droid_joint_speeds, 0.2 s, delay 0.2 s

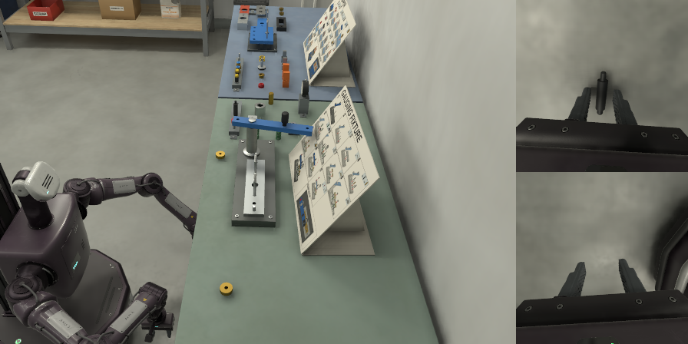R joints 85 37 -104 108 -70 -8 70, 411 -109 212, 0 8 -100, -100 0 0, 50. L joints 70 39 -123 55 -42 10 -27, 503 377 19, 0 0 -100, 61 -79 0, 33. Torso joints 99. Base. Camera 754 -998 1754, 0 77 -64, 100 2 3

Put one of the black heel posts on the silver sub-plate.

[0.00, 0.00, 0.00, 0.00, 0.00, 0.00, 0.00, 0.55, -0.01, -0.01, 0.00, -0.03, 0.00, 0.02, -0.01, 1.00, 0.000, 0.000, 0.000, 0.00]
